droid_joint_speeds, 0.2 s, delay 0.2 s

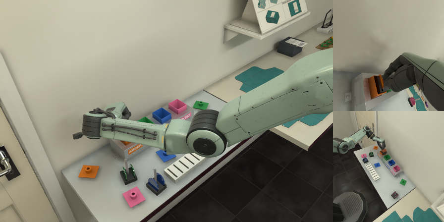R joints -28 40 48 -57 -86 71, 743 133 135, 4 -41 -91, 70 -65 32, 0, tips 19 50 147, 31 63 150, 7 55 146, -14 50 73. Torso joints 775. Base. Camera 34 570 843, 57 -54 -62, -71 -70 -4

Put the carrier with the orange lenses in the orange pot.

[-0.01, -0.04, 0.23, 0.01, -0.11, -0.15, 1.00, 0.000, 0.000, 0.000, 0.000, 0.000, 0.000, 0.000, 0.000, 0.000, 0.000, 0.000, 0.000, 0.001, 0.000, 0.000, 0.00]
